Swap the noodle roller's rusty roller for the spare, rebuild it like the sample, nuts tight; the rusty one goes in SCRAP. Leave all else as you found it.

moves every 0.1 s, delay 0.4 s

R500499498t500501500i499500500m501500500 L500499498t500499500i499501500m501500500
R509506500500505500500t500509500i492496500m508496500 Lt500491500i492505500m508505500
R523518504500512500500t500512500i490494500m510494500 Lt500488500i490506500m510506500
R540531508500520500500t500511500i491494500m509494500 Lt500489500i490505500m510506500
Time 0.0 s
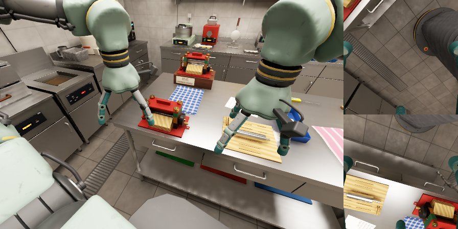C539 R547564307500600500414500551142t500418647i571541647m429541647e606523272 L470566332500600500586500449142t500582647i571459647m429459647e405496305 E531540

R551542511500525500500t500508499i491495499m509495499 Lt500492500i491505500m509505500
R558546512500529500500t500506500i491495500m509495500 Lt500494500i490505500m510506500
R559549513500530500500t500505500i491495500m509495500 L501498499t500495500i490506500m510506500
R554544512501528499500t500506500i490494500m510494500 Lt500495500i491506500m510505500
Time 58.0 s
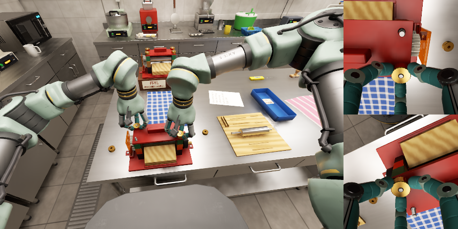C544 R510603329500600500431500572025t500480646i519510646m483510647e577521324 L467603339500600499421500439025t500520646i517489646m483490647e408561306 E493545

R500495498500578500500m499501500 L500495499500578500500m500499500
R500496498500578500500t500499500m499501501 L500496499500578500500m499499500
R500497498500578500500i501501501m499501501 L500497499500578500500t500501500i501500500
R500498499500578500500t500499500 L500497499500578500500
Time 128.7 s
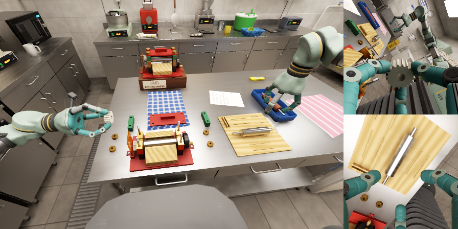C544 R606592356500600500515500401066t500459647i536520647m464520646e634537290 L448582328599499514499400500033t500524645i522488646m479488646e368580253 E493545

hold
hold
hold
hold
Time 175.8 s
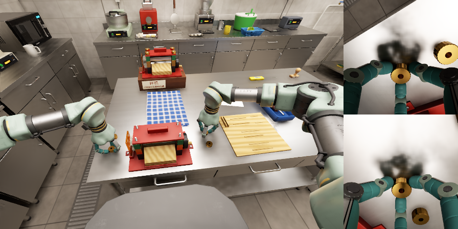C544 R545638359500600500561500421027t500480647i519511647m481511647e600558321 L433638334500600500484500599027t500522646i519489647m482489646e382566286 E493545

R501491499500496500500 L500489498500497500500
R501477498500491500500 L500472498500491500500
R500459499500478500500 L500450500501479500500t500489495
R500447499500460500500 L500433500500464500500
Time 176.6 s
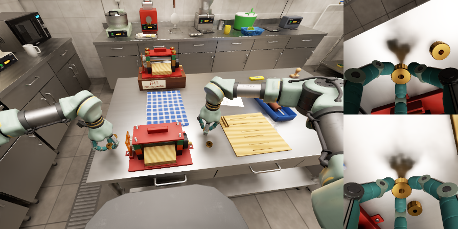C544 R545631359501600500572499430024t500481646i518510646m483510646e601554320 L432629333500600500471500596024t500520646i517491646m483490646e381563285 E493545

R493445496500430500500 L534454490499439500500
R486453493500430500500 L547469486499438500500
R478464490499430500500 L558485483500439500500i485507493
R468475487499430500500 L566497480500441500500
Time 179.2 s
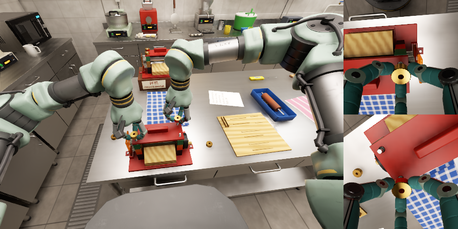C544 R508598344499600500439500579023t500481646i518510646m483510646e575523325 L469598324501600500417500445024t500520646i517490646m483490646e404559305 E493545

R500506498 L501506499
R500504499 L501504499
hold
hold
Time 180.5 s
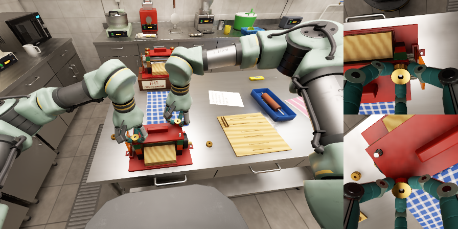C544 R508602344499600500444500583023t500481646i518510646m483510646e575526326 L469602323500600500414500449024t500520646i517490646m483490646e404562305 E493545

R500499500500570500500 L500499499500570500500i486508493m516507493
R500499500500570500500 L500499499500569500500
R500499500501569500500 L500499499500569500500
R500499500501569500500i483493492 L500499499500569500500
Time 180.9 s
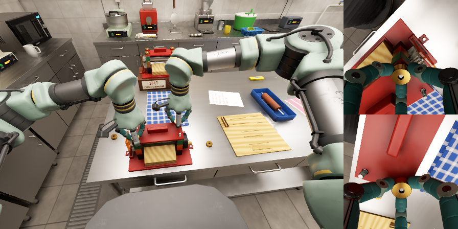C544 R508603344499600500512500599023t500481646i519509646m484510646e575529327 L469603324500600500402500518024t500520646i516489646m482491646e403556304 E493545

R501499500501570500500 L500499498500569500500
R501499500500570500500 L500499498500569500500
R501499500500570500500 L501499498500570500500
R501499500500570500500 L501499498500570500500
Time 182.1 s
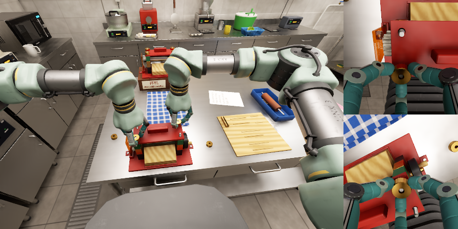C544 R508602344500600500559500419023t500481646i518510646m483510646e577538329 L469602324500600500584500554024t500520646i516490646m482491646e402537302 E493545

R501499498500570500500 L500500498500569500500
R501499498500570500500 L500499498500569500500
R500499498500569500500e496521502 L499499498500570501500
R500499498500569499500 L499500498500570501500
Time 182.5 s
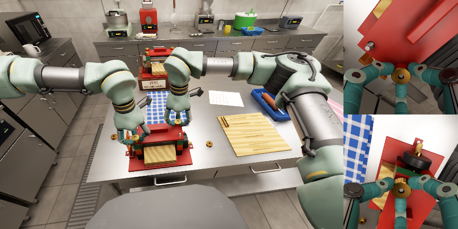C544 R508603344500600499474499403023t500481646i518510646m483510646e577544329 L469603323500600500595500468024t500520646i517490646m483491646e403532301 E493545

R500499498500569499500 L499500498500570500500i486508492m516507492
R499499498500566500500 L499500498500566500500
R499500498500548500500 L499499498500547500500
L500499498500526500500
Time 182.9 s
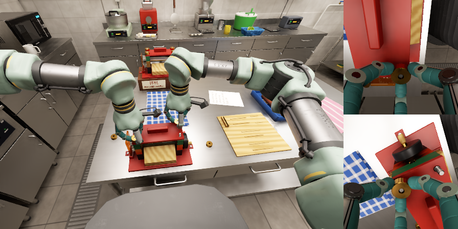C544 R508603344499600500418499443023t500481646i518510646m483510646e577548329 L469603324501600500552500415024t500520646i517490646m483490646e404529301 E493545

R499499498
hold
R499499498500500500500
hold
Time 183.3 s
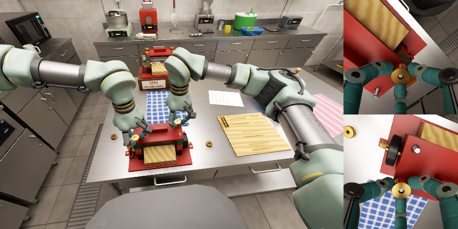C544 R508603344500600500401500513023t500481646i518510646m483510646e576554330 L469603323500600500481500402024t500520646i517490646m483490646e404526301 E493545

hold
R500498499
hold
hold
hold
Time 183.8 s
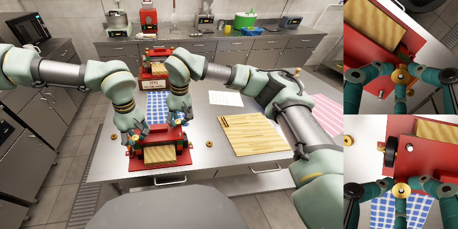C544 R508603344500600500402500521023t500481646i518510646m483510646e576555330 L469603323500600500473500404024t500520646i517490646m483490646e405526301 E493545

R499499498500493500500t500507498i490495496m509495496 L499499498500493500500t500493497i491505496m509505496
R499499498500483500500t500501499i498499499m502499499 L499499498500484500500t500499499i498501499m502501499
R499497498500463500500t500499500i501501500m499501500 L499497498500463500500t500501500i501499500m499500500
R499495498500444500500t500498500i502501500m499502500 L499495499500445500500t500503500i501499500m498500500
R499494498500431500500t500498500i503501500m499502500 L500494499500431500500i501499500m498500500
R499493499500426500500 L500493499500425500500
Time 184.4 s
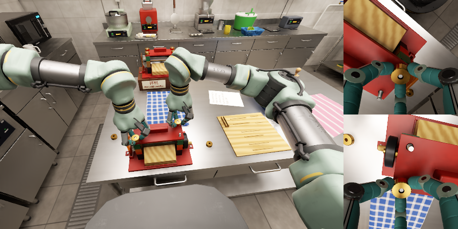C544 R508603344500600499402500518024t500481646i518510646m482509646e576555330 L469603323500600500476500403024t500520646i518490646m483489646e405526301 E493545

R500494499500424500500i501500500 L500494499500424500500
R500494499500424500500t500500499 L500495499500423500500
R500496499500423500500 L500496499500424500500
R500497499500424500500t500498500m499501500 L500497499500423500500
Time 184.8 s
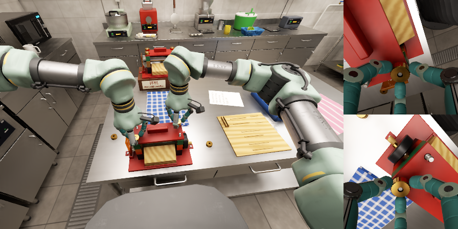C544 R508602344500600499410500457030t500478647i520512646m480511646e576550330 L469602323500600500536500407029t500523646i520489646m481488646e404527301 E493545

R500498499500423500500i500501500 L500498499500423500500t500501501i500499500m498500500
R501499499500424500500m499501500 L500499499500423501500i501499500
R501499498500423500500i501501500 L501499499500424501500t500502500
R501499498499424500500 L501499499500424501500t500501500m499499500
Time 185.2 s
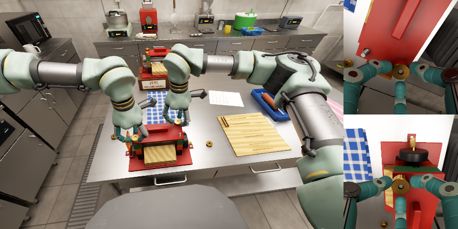C544 R508600344501600500486500401031t500477646i521512646m480512646e576541329 L469600323500600500598500479030t500523646i521489646m481488646e403531301 E493545

R500498499500423500500m499500500 L501499499500424500500
R500498499500424500500 L500499499500423500500
R500499499500423500500 L500499498500423500500
R500499499500424500500 L500499498500423500500
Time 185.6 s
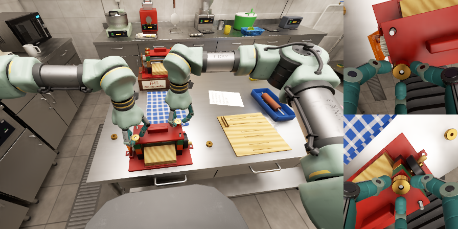C544 R508600344501600500558500419033t500476646i521513646m479512646e576537328 L469600324500600500585500553033t500524646i521488646m479488646e403534302 E493545

R501500499500423500500 L500500498500424501500
R501501499500424500500 L500502499500424501500
R501503499500423500500 L500504499500424501500e501525503
R500504498499424500500 L501504499501423500500e502529503
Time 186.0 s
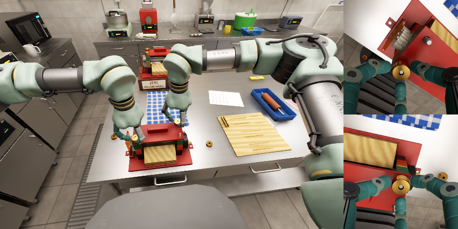C544 R508600344501600501600499504034t500476646i522513646m478512646e576531327 L469600323500600500503500600034t500525646i521488646m479487646e402541303 E493545

R500504499500423500500 L501504499501423500500e501528503
R500502499500423500500 L500502499500423500500
R500501499500423500500 L500501499500424500500
R500500498500428500500 L500500499500428500500
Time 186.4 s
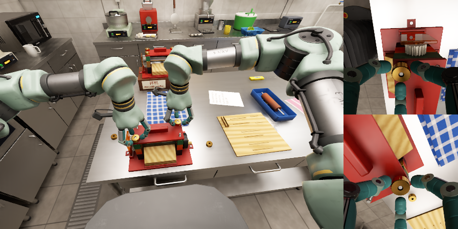C544 R508601344500600501569500572034t500476646i522513646m478512646e575529327 L469601324500600500433500574034t500525646i521488646m479487646e402545303 E493545

R500499498500448500500 L501500499500448500500
L501499499500471500500
R501499499500490500500
hold
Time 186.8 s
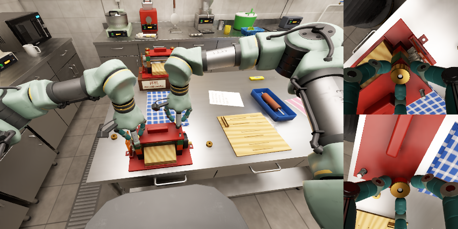C544 R508602344500600500489500599034t500476646i522513646m478512646e575527326 L469602323500600500400500495034t500525646i521488646m479487646e402554304 E493545

L500499498
hold
Rt500504500i497498500m504498500 L500499498500501500500t500496500i496502500m503502500
R500499499500501500500 L500499499500502500500
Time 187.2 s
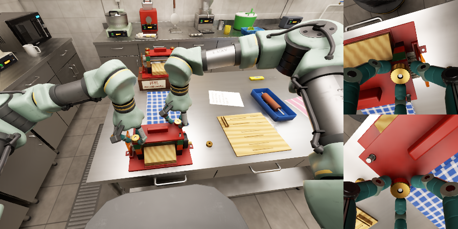C544 R508602344499600500455500589034t500476646i522513646m478512646e575526326 L469602324500600500408500461034t500525646i521488646m479487646e403558304 E493545

R500499499500502500500i497498500m504498500 Lt500496500i496502500m503502500
R500499499500503500500t500499500i496498500m504498500 L500499499500503500500t500501500i499500500m500501500
R500499499500503500500 Lt500497499i495503498m505503498
R500499499500503500500t500504499i497498499m504498498 L500499499500503500500t500495498i493504497m507504497
R500499499500514500500t500509497i491495495m510494495 L500499499500514500500
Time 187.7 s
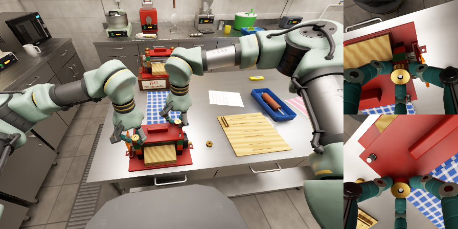C544 R508602344499600500455500589028t500478646i520511646m481511647e575526326 L469602323500600500408500462028t500521646i519489647m480488646e403558304 E493545

R500499498500535500500t500514494i485492491m515491491 L500499499500536500500t500494498i492505496m508504497
R500499498500555500500i484492491m516491491 L500498499500555500500t500494498i490506496m510505496
R500498499501567500500t500510496i487494494m513492493e501511503 L500498499500567500500t500492497i489507495m512506495
R500498499501571500500t500507497i490496496m510493495 L500498498500570500500
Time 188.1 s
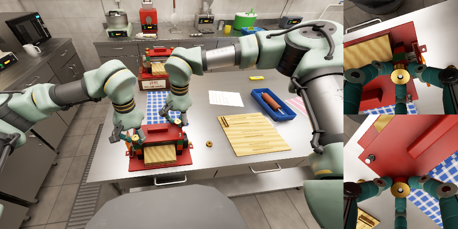C544 R508602344499600500459500591026t500478646i518510647m483510647e575526326 L469603323500600500406500465026t500520646i518490646m481489646e403558304 E493545

R500498499501572500500 L500499498500572500500i489507494
R500498499500572500500t500508497 L500499498500572500500m513505494
R500498499500572500500i488496495m511493494 L500499498500572500500t500491496i489507494
R500498499500572500500t500509497 L500499498500571499500i488508494m515505494
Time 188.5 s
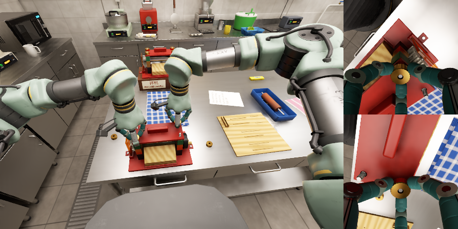C544 R508603344500600500517500599024t500480646i518509646m484510646e575528326 L469603323500600499403500524024t500520646i517490646m481490646e402553304 E493545

R500498499501572500500 L500498498500571499500t500489495i486509493m516506493
R500498499501572500500t500509496m512492493 L500498498500572500500t500488495i485509492m517506492
R500499498501572500500 L500499498500572500500
R500499499500572500500t500510496i487495494m514491493 L500499498500572500500
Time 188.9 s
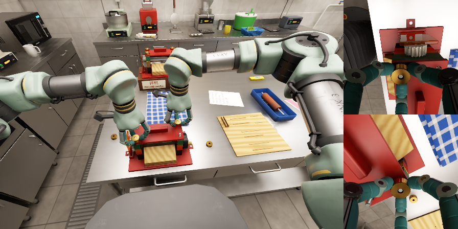C544 R508603344500600500584500555024t500479646i518509646m483510646e576531327 L469603324499600500451500587024t500520646i516490646m481491646e402546303 E493545

R500499499500572500500t500511495i486494493m515491492 L500499498500572500500
R500498499500572500500i485494492m516490491 L500499498500572500500
R500498498500571500500 L499498498500572500500
R500498498500571500500 L499499498500571500500
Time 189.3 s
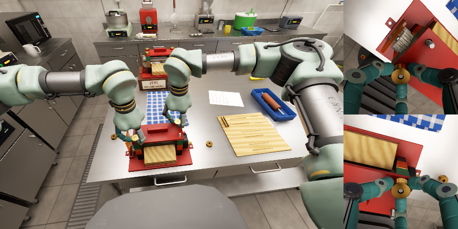C544 R508603344500600500597500476024t500480646i517510646m483510646e576534328 L469603324500600500531500595024t500520646i517491646m482491646e402540303 E493545

R500498498500571500500 L499499498500571500500
R500498498500572500500e498520503 L499499498500571500500
R499498498500572499500 L499499498500572500500
R499499499500572499500 L499499498500572500500m516505493
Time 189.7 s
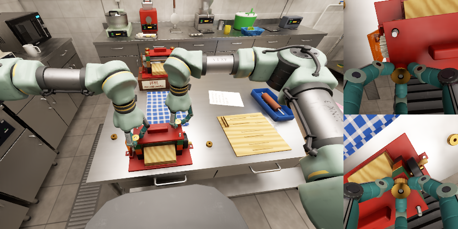C544 R508603344500600500548500412024t500480646i517510646m483510646e576538328 L469603324500600500591500542024t500520646i517491646m482491646e403535302 E493545

R499499499500572500500 L499499498500572500500
R499498499501572500500 L499499498500572500500
R500498498501572500500 L499499498500572500500
R499498499500572500500t500507497i489498496m511493495 L499499499500572500500
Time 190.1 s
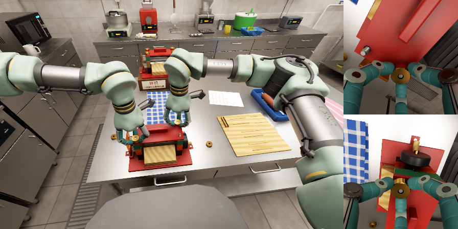C544 R508603344500600499469499405024t500480646i517510646m483510646e577544329 L469603323500600500593500463024t500520646i517491646m482491646e403531301 E493545

R499498499500571500500 L499499499500572500500
R499499499500559500500 L500499499500559500500
R499499499500537500500t500508497i488497495 L500499499500538500500
R499499499500517500500t500510496i486496494m513492493
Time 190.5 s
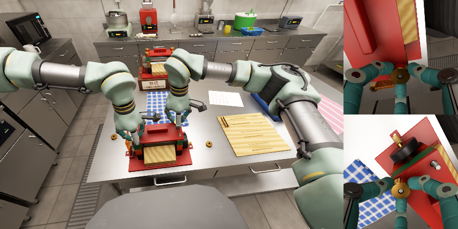C544 R508603344500600500409500458024t500480646i517510646m483510646e576550330 L469603323500600500536500407024t500519646i518490646m483490646e404527301 E493545

Ri485496493m514492492
R500498499t500512495i484495493m516491492
hold
R500498499500498500500t500509496i488497495m512493494 L500499499500499500500t500492496i488507494m512505495
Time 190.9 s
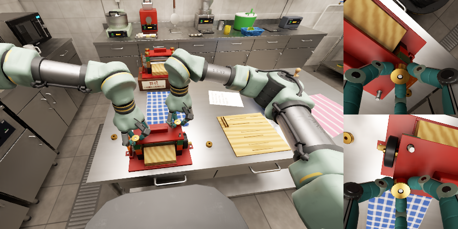C544 R508603344499600500402500519024t500480646i517510646m483510646e576555330 L469603323500600500475500403024t500519646i517490646m483490646e405525301 E493545

R500498499500493500500t500503499i496499498m504498498 L500499499500493500500t500497499i496502498m504502498
R500498499500483500500t500499500i501500500m499500500 L500498499500484500500t500501500i501500500m499500500
R500497499500464500500t500498500i502501500m498501500 L500497499500464500500t500502500i502499500m498499500
R500496499500445500500t500497500i502501500 L500496499500445500500t500503500i502498500m497499500
R500494499500431500500 L500494499501431500500m498499500
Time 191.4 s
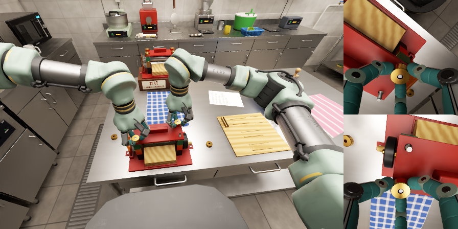C544 R508603344500600499402500520024t500480646i517510646m483510646e576555330 L469603324500600500473500404024t500519646i518490646m482490646e405525301 E493545

R500494499500425500500t500499500m500501500 L500494498501425501500
R500494498500424500500 L500494498500424501500t500501500i501499500
R500495498500424500500 L500495498500423500500t500501500
R500496498500424500500i501500500m498501500 L500496499500423500500t500502500m499500500
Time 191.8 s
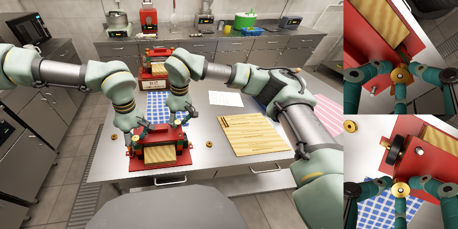C544 R508603344500600499401500488029t500477646i519511646m481511646e576552330 L469603324500600500505499400029t500522646i520489647m481489646e405526301 E493545

R500497499500423500500t500499500 L500498499500423500500
R500498499500423500500 L500498499500424500500e498517503
R500498499500423500500i501501500 L500499499500424500500
R501499499500424500500m499500500 L501499499501424500500
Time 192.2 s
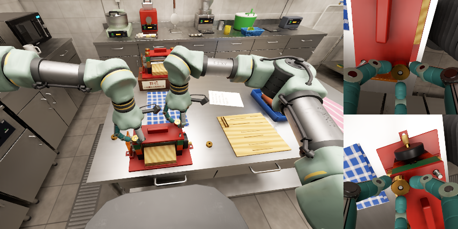C544 R508601344500600500445500417030t500476646i520512646m481512646e577545329 L469601323500600500579500439032t500523646i521488647m479488646e404528301 E493545

R501499499500424500500 L501499499500423500500
R501499499500424500500 L500499499500423501500
R500499498500423500500 L500499498500423500500
R500498498500423500500 L500499499500423500500
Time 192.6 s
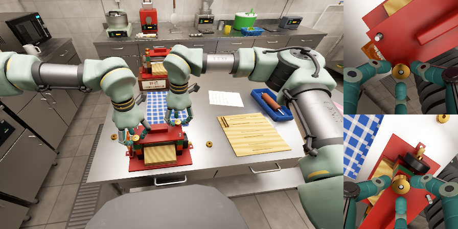C544 R508601344501600500529500404033t500475646i521512646m479512646e576538329 L469601323500600500598500522034t500525646i521488647m479488646e403532302 E493545

R500499499500423500500 L500499498500424500500
R500500499500424500500 L500500499500424500500
R500502499500424500500 L501502499500424501500
R501503499500424500500 L501504499500423501500
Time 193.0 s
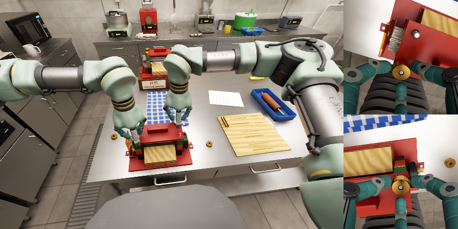C544 R508601344500600500592500461034t500475646i521513646m478512646e576534328 L469601324500600500545500589034t500525646i521488647m479488646e402537302 E493545

R501504499500423500500 L501504499500423500500
R501503499500423500500 L500504498500423500500
R500502499500423500500 L500503498500424500500
R500501498500424500500 L500501498500424500500
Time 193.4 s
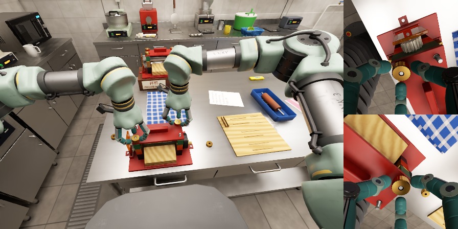C544 R508601344500600501589500546034t500475646i521513646m478512646e576530327 L469601324500600500461500592034t500525646i521488647m479488646e402543303 E493545

R500500498500428500500 L500500499500428500500
R500499498500448500500 L500499499500448500500
R500498499500471500500 L501499499500471500500
hold
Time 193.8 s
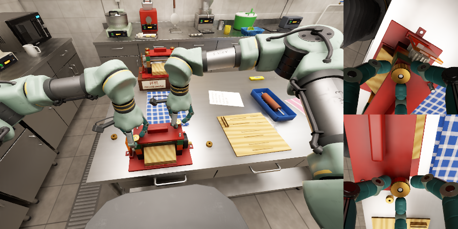C544 R508602344499600500522500598034t500475646i521513646m478512646e575528327 L469603323500600500404500528034t500525646i521488647m479488646e402550304 E493545

hold
hold
L500499499
hold
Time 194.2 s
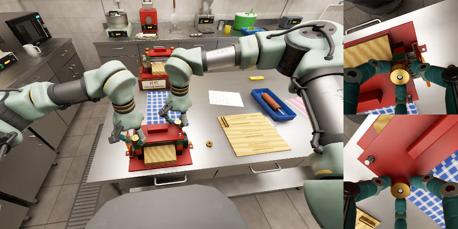C544 R508603344499600500457499590034t500475646i521513646m478512646e575526326 L469603323500600500407500463034t500525646i521488647m479488646e403556304 E493545

Rt500504500i498498500m503498500 Lt500496500i496502500m503501500
R500499499500501500500i497498500m504498500 L500499499500501500500m504502500
R500499499500502500500t500504500m504498500 L500499499500502500500t500496500i495502500
Rt500504500i497498500m504498500 L500498499500503500500i498501500m501500500
R500499499500503500500t500499500i496498500 Lt500498499i495503498m505502498
Rt500505498i495497498m506497497 L500499498500502500500t500493497i489506494m511506495
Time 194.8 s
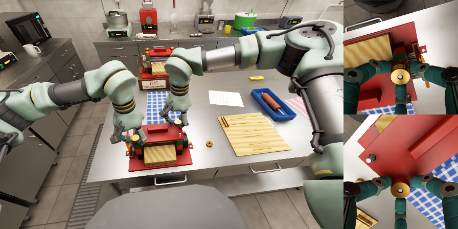C544 R508603344499600500455500589031t500477646i521512646m479512646e575526326 L469603323500600500408500461031t500523646i520489647m479488646e403556304 E493545

R500499499500506500500t500510496i489494495m512493494 L500499498500506500500t500490496i486508492m514508493
R501499498500525500500t500514494i485491491m516490491 L500499498500525500500t500493497i489507494m511506495
R500499498500546500500i485492492e501508502 L500498499500546500500
R500499498501563500500m514490492 L500498499500563500500
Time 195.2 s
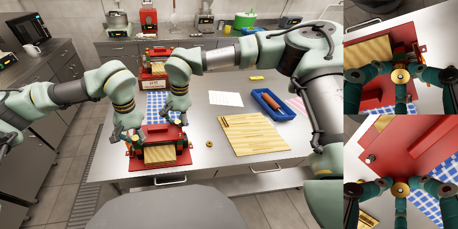C544 R508603344499600500458500591027t500478647i518511647m482511647e574526326 L469603324500600500407500464027t500520646i518489647m481489647e403556304 E493545

R500499498501569500500 L500498499500569500500
R500499498500571500500 L500498498500571500500
R500499499500572500500 L500499498500571500500
R500499499500572500500 L500499498500572500500
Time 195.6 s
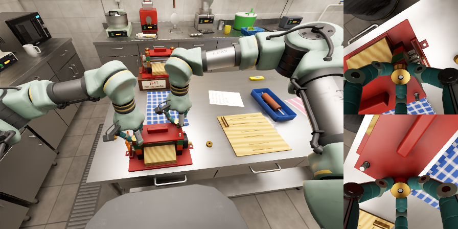C544 R508603344499600500488500599024t500480646i517510646m484511646e575527326 L469603323500600500400500494025t500519646i517489646m481490646e402554304 E493545

R500499499500572500500 L500498498500572500500
R500499499500572500500e501514503 L500498498500572500500
R499499499500572500500m513489492 L500499498500572500500t500492497m512504495
R499499499501572500500 L500499499500572500500t500491496i489508494m514505494
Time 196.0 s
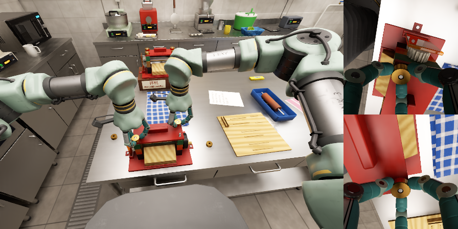C544 R508603344500600500563500577023t500480646i517510646m484511646e575529327 L469603323500600500427500568025t500520646i517490646m481490646e402547303 E493545

R500499499501571500500 L500499499500572500500t500492497i491507496m512504495
R500499499501571500500 L500498498500571500500t500491496i489508494m513505494
R500499499500572500500 L500498498500571500500t500489495i487509493m514507493
R499499499500572500500 L500499498500572500500
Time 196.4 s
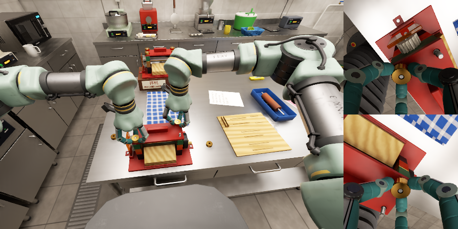C544 R508603344500600500600500506023t500480646i517510646m484511646e576533328 L469603323499600500501500600024t500520646i517490646m482490646e402541303 E493545

R499499499500572500500 L500499498500572500500
R500499499500572500500i486491492m513488492 L500499498500572500500i486509492m513508493
R500499499500572500500e498520503 L500498498499572500500
R500499499500572500500 L500498498499572500500
